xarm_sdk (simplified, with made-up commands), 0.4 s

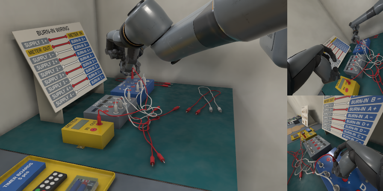R 620 -306 100, -44 54 -72, 85 52 -13, 0, tips 15 34 108, 25 56 110, 6 45 62, -14 43 55. L 502 118 260, 30 -33 -90, -63 64 -45, 7, tips 17 -30 108, 25 -63 109, 6 -44 75, -13 -40 66. Base. Camera 252 762 424, 26 -90 -35, -96 -28 0
right.set_servo_cartesian([620.4, -306.1, 100.0, -169.9, -43.2, 114.6])
right.set_gripper_position(0)
right.move_thumb(15.5, 34.3, 108.1)
right.move_index(24.7, 55.6, 109.5)
right.move_middle(5.6, 45.2, 62.2)
right.move_ring(-13.6, 43.2, 55.2)
left.set_servo_cartesian([502.5, 118.5, 260.1, -153.5, -0.6, -135.8])
left.set_gripper_position(64)
left.move_thumb(17.4, -29.9, 107.9)
left.move_index(25.4, -63.1, 109.1)
left.move_middle(5.6, -44.1, 75.0)
left.move_ring(-13.1, -40.3, 66.5)
base.move(0.0, 0.0, 0.0)

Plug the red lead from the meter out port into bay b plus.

right.set_servo_cartesian([620.4, -306.2, 100.1, -169.9, -43.2, 114.5])
right.set_gripper_position(5)
right.move_thumb(19.6, 45.6, 102.4)
right.move_index(23.7, 45.0, 102.9)
right.move_middle(5.6, 45.2, 63.2)
right.move_ring(-13.6, 43.2, 56.3)
left.set_servo_cartesian([504.6, 115.8, 260.4, -153.4, -1.0, -135.3])
left.set_gripper_position(66)
left.move_thumb(17.3, -29.9, 107.9)
left.move_index(25.7, -63.4, 109.0)
left.move_middle(5.6, -43.9, 74.7)
left.move_ring(-13.2, -40.6, 66.4)
base.move(0.1, 0.0, 0.0)
